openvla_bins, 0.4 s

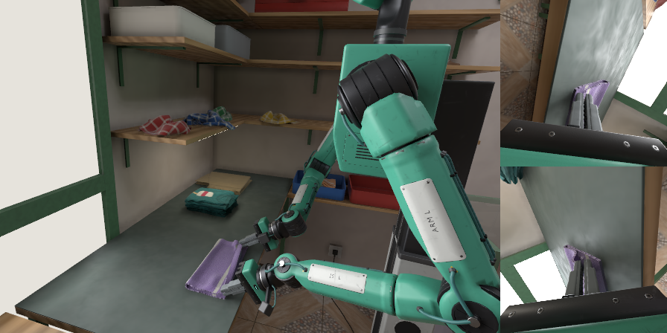R -25 285 1030, -87 41 28, 44 89 5, 4. L -68 353 792, -83 41 37, -50 -84 -21, 2. Base. Camera 1387, 5 -96 -28

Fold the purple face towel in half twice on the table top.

133 126 126 127 128 126 9 132 128 127 128 128 128 8 128 128 128
